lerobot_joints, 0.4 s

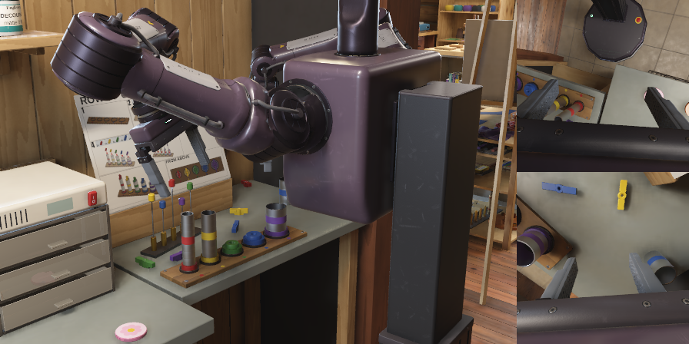R joints 120 48 -133 90 -71 20 -99, 522 -332 160, -1 0 -100, 73 -68 -1, 65. L joints 154 63 -130 133 -77 52 160, 297 199 302, -26 -27 -93, -8 96 -26, 110. Torso joints 809. Base. Camera -532 1008 654, 60 -75 -29, -78 -63 -1
{"right_j1.pos": 119.9, "right_j2.pos": 47.8, "right_j3.pos": -132.6, "right_j4.pos": 89.8, "right_j5.pos": -70.7, "right_j6.pos": 19.8, "right_j7.pos": -98.9, "right_grip.pos": 59, "left_j1.pos": 154.3, "left_j2.pos": 63.4, "left_j3.pos": -130.1, "left_j4.pos": 133.2, "left_j5.pos": -77.3, "left_j6.pos": 52.1, "left_j7.pos": 160.3, "left_grip.pos": 100, "t1.pos": 809.0, "forward.pos": 0.0, "left.pos": 0.0, "turn_left.pos": 0.0}

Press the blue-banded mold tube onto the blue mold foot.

{"right_j1.pos": 112.9, "right_j2.pos": 51.3, "right_j3.pos": -131.8, "right_j4.pos": 73.4, "right_j5.pos": -71.0, "right_j6.pos": 19.9, "right_j7.pos": -116.4, "right_grip.pos": 59, "left_j1.pos": 154.3, "left_j2.pos": 63.3, "left_j3.pos": -130.1, "left_j4.pos": 133.1, "left_j5.pos": -77.3, "left_j6.pos": 52.1, "left_j7.pos": 160.3, "left_grip.pos": 100, "t1.pos": 809.2, "forward.pos": 0.0, "left.pos": 0.0, "turn_left.pos": 0.0}
